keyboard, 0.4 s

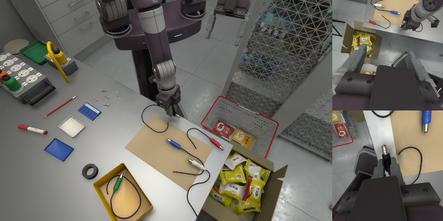R 14 636 432, 11 99 -8, -58 0 -81, 17. L 188 375 555, -24 81 -53, -85 9 52, 94. Camera 693, -1 83 56, 100 1 0

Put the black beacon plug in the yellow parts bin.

R> a14 r89 s24 k3 q10 x17
